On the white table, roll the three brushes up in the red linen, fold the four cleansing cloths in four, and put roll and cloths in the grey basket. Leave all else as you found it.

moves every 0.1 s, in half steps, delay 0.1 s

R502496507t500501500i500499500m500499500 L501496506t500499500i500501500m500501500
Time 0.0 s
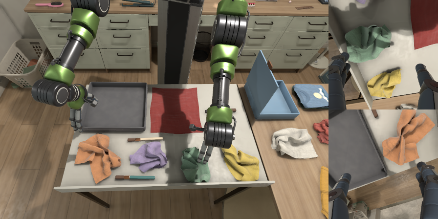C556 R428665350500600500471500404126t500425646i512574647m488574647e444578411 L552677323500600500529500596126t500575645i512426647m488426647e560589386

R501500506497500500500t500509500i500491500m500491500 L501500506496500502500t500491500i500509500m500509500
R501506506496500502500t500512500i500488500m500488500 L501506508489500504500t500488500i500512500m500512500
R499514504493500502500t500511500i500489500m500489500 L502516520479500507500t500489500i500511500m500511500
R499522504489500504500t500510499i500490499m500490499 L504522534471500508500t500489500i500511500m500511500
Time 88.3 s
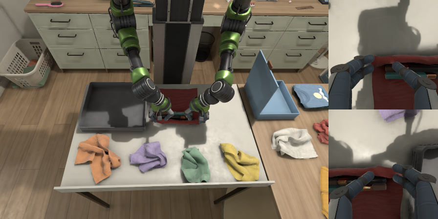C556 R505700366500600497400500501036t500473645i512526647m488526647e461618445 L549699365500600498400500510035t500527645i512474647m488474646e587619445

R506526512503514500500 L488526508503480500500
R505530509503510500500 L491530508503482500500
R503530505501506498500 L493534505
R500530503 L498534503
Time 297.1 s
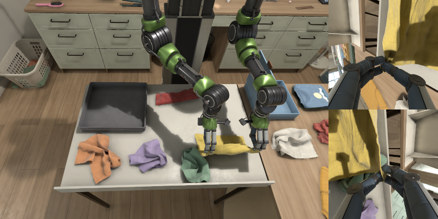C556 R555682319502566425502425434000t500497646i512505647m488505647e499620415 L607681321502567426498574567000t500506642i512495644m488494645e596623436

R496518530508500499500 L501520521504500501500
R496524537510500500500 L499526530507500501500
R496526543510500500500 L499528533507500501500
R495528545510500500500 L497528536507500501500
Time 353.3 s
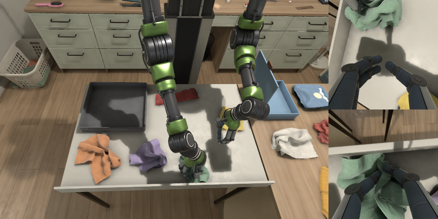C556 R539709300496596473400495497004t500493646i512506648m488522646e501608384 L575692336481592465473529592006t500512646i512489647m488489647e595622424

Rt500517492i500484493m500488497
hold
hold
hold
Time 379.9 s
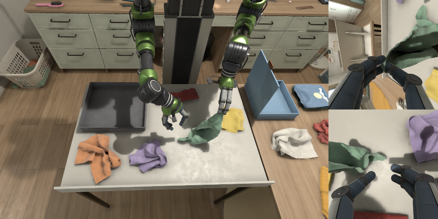C556 R523685349521596480404517480030t500476645i512523647m488523647e484622442 L570657351485557419509582556000t500506646i512496648m488496647e609616467

L506440474496512502500
L506442474496512502500
L506440474494512501500
L506442474494512501500
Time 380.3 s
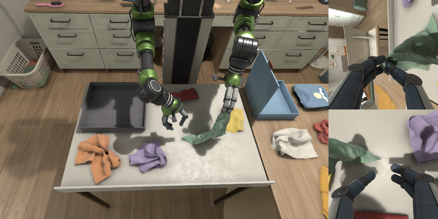C556 R523685349521596480404517480030t500476645i512523647m488523647e484622442 L570647347479555419512584553000t500506646i512496648m488496647e604618464

L504444475496512499500
L503450480497510500500
L502460484498508499500
L502470488498506499500
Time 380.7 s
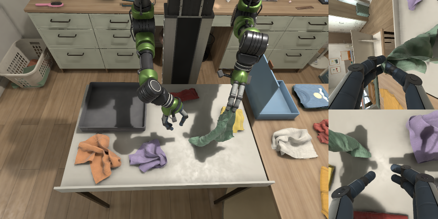C556 R523685349521596480404517480030t500476645i512523647m488523647e484622442 L571639343474553419516585551000t500506646i512497648m488496647e602619460

L501482493
hold
hold
L500498503
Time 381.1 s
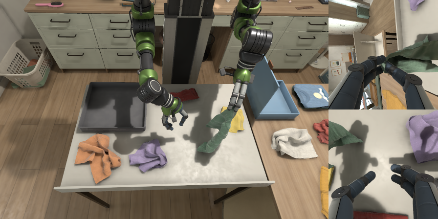C556 R523685349521596480404517480030t500476645i512523647m488523647e484622442 L571637342473553420517585550000t500506646i512497648m488496647e601620458

hold
hold
hold
hold
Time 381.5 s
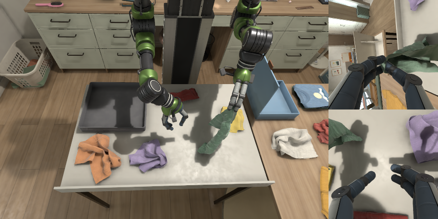C556 R523685349521596480404517480030t500476645i512523647m488523647e484622442 L571637342473553420517585550000t500506646i512497648m488496647e601620458

hold
hold
hold
hold
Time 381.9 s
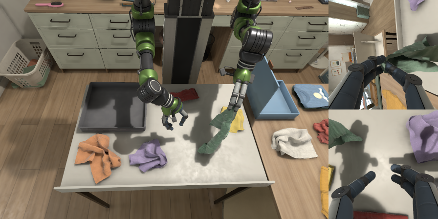C556 R523685349521596480404517480030t500476645i512523647m488523647e484622442 L571637342473553420517585550000t500506646i512497648m488496647e601620458

hold
hold
hold
hold
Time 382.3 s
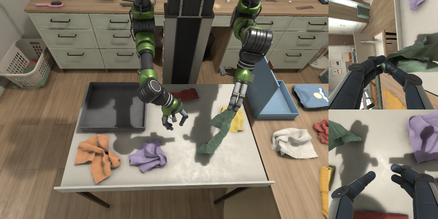C556 R523685349521596480404517480030t500476645i512523647m488523647e484622442 L571637342473553420517585550000t500506646i512497648m488496647e601620458

hold
hold
hold
hold
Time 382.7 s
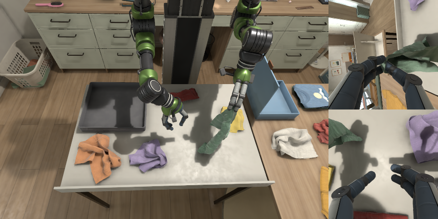C556 R523685349521596480404517480030t500476645i512523647m488523647e484622442 L571637342473553420517585550000t500506646i512497648m488496647e601620458

R503498505494496501500
R507498508489490501500
R510496513482484501500
R513496516476478501500
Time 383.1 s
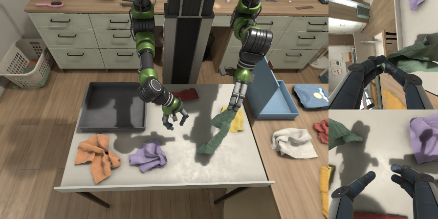C556 R523685349521595477404516476030t500476645i512523647m488523647e484622442 L571637342473553420517585550000t500506646i512497648m488496647e601620458

R516496518473474502500
R519496515472472500500
R520498516473472499500
R522496515471472498500
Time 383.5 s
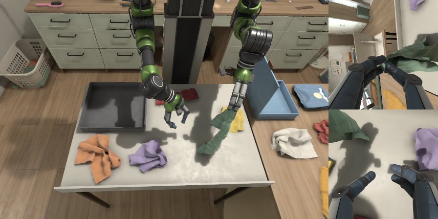C556 R526684352525591467409510461030t500476645i512523647m488523647e483621447 L571637342473553420517585550000t500506646i512497648m488496647e601620458

R524498514472472496500
R527498514472470496500
R528498512474470494500
R531500512475470496500
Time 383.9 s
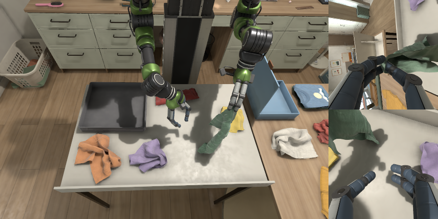C556 R531684354534584457417504444030t500476645i512523647m488523647e482620451 L571637342473553420517585550000t500506646i512497648m488496647e601620458

R534500512478468493500
R535502510478468493500
R537502509480468489500
R538504507482468488500
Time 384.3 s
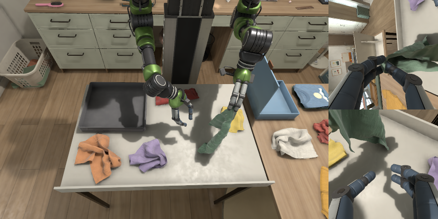C556 R536684355543577454427499431030t500476645i512523647m488523647e481620451 L571637342473553420517585550000t500506646i512497648m488496647e601620458

R539504505484468485500
R539504505484468482500
R542506505485468480500
R542508505488468480500
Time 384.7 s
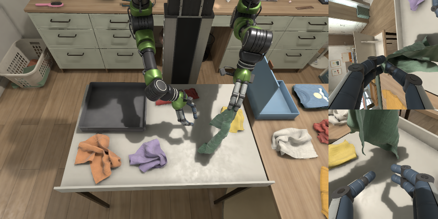C556 R542685356558569456441498420030t500476645i512523647m488523647e482621448 L571637342473553420517585550000t500506646i512497648m488496647e601620458

R543508504489468478500
R543508504492468478500
R542506502492470478500
R537506501495472481500
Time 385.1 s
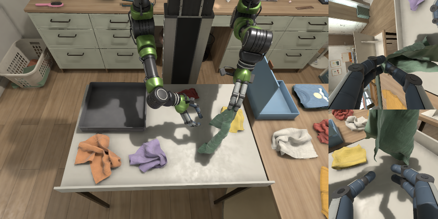C556 R551686356574557465458499409030t500476645i512523647m488523647e484622438 L571637342473553420517585550000t500506646i512497648m488496647e601620458

R529506502495478483500
R522504502497484488500
hold
hold
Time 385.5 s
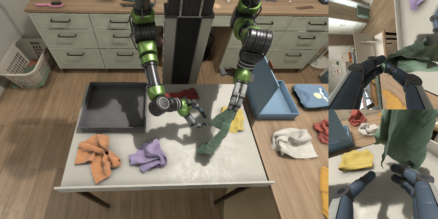C556 R555687357582550472467500405030t500476645i512523647m488523647e485623432 L571637342473553420517585550000t500506646i512497648m488496647e601620458

R503498502500498500500
hold
hold
hold
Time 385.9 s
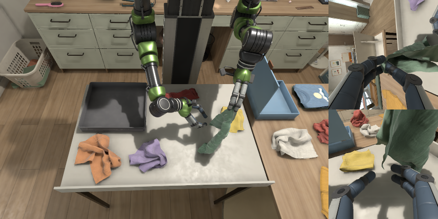C556 R556687357582550473468500405030t500476645i512523647m488523647e485623431 L571637342473553420517585550000t500506646i512497648m488496647e601620458

R504500498
R510502497
R519504495
R525504494
R527504491
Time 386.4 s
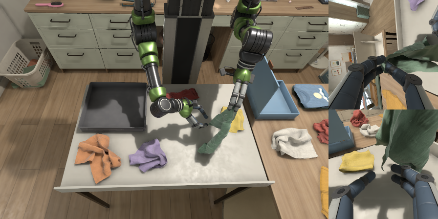C556 R557687356582550472468500405030t500476645i512523647m488523647e486623430 L571637342473553420517585550000t500506646i512497648m488496647e601620458

R529504490
R527504491
R525504494
R519502495
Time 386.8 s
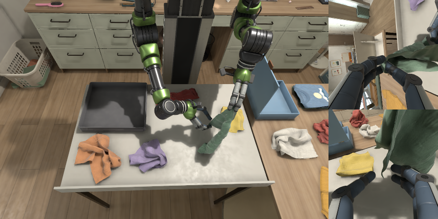C556 R562688354582550473468500405030t500476645i512523647m488523647e487622427 L571637342473553420517585550000t500506646i512497648m488496647e601620458

R515502497
hold
hold
hold
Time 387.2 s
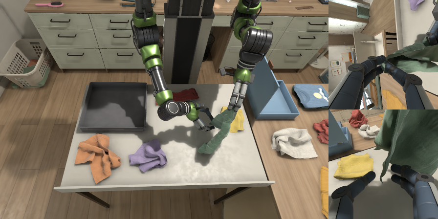C556 R565688353582550472468500405030t500476645i512523647m488523647e488622425 L571637342473553420517585550000t500506646i512497648m488496647e601620458

R499498502
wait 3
R504498501t500504500i500496500m500495500
R507498501t500505500i500495500m500494500
R510498500499498502500t500505500i500495500m500494500
R510498500t500505500i500495500m500494500
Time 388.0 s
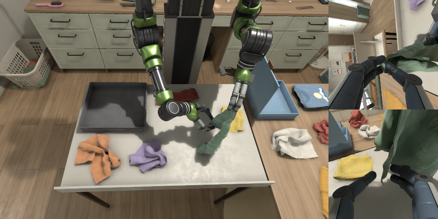C556 R565688353582550472468500405024t500479645i512521647m488520647e488622425 L571637342473553420517585550000t500506646i512497648m488496647e601620458

Rt500505500i500495500m500494500
Rt500505500i500495500m500494500
Rt500505500i500495500m500494499
Rt500505500i500495500m500494499
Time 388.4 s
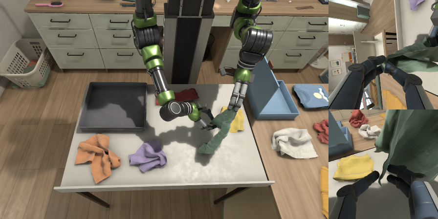C556 R566688353582550473469500405012t500485645i512515647m488513647e488622424 L571637342473553420517585550000t500506646i512497648m488496647e601620458

Rt500505500i500495500m500494500
Rt500505500i500495500m500495500
Rt500505500i500495500m500495500
Rt500505500i500495500m500494500
